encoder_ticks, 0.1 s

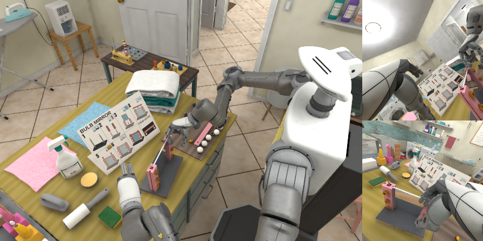R joints 60 32 -76 125 26 -83 103, 529 77 236, -4 30 -95, 99 12 -1, 42, tips 14 21 134, 25 79 136, 7 79 135, -11 43 69. L joints -13 73 11 127 103 -23 -28, 541 383 332, 50 -41 -77, -60 48 -64, 104, tips 9 10 133, 26 -112 135, 6 -113 135, -11 -43 71. Torso joints 892. Base. Camera 157 669 1120, 35 -60 -72, -87 -50 -1
2735,2407,1185,3474,2347,1109,3218,42,14,21,134,25,79,136,7,79,135,-11,43,69,1895,2879,2175,3490,3222,1783,1730,104,9,10,133,26,-112,135,6,-113,135,-11,-43,71,892,0,0,2048

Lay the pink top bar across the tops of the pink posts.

2709,2459,1169,3559,2330,1053,3228,47,13,18,134,25,81,136,7,81,135,-11,43,71,1896,2880,2174,3489,3221,1783,1730,104,9,10,133,26,-112,135,6,-113,135,-11,-43,71,892,0,0,2048
